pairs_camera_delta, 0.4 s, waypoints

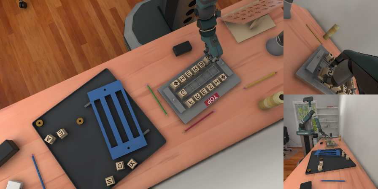R 301 -162 1098, -5 37 93, 51 81 -30, 13, tips 15 26 124, 16 63 125, 7 43 69. Base. Camera 1849, 0 -24 -97

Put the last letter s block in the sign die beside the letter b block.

position x=+0 y=+2 z=+8 rotation rx=-0.1 ry=+0.0 rz=+0.0 grip=-13 thumb thumb_x=+0 thumb_y=+3 thumb_z=-1 index index_x=+0 index_y=-3 index_z=-1 middle middle_x=+0 middle_y=+0 middle_z=+0 | base forward=-1 left=+0 turn_left=+0.0
